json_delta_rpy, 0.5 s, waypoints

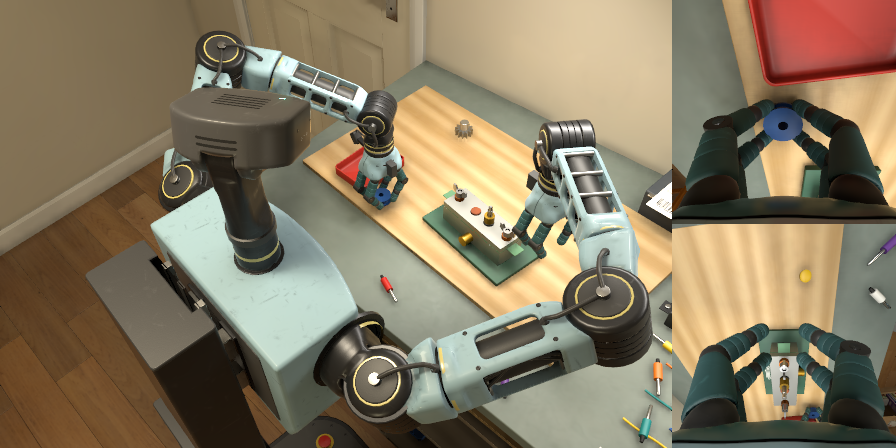R 510 -150 148, 0 0 -100, -100 9 0, 30, tips 19 -23 131, 19 23 131, -19 22 131, -19 -23 131. L 447 208 35, 0 0 -100, 100 -9 0, 18, tips 19 16 131, 19 -18 131, -19 -18 130, -19 16 131. Base. Camera -168 -531 1033, 37 56 -75, 77 -63 -9

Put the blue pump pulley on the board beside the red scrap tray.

{"right": {"position": {"x": 11.1, "y": 102.2, "z": -0.1}, "rotation": {"roll": 0.1, "pitch": 0.0, "yaw": 0.0}, "thumb": {"thumb_x": 0.0, "thumb_y": 0.1, "thumb_z": 0.0}, "index": {"index_x": 0.0, "index_y": -0.5, "index_z": 0.0}, "middle": {"middle_x": 0.0, "middle_y": -0.6, "middle_z": -0.1}, "ring": {"ring_x": 0.0, "ring_y": -0.5, "ring_z": -0.1}}, "left": {"position": {"x": 1.6, "y": 0.2, "z": -8.8}, "rotation": {"roll": 0.1, "pitch": 0.0, "yaw": 0.0}, "thumb": {"thumb_x": 0.1, "thumb_y": 1.1, "thumb_z": 0.0}, "index": {"index_x": 0.0, "index_y": -1.0, "index_z": 0.0}, "middle": {"middle_x": 0.0, "middle_y": -1.0, "middle_z": 0.0}, "ring": {"ring_x": 0.0, "ring_y": 1.2, "ring_z": 0.0}}, "base": {"forward": 0.0, "left": -0.1, "turn_left": 0.0}}
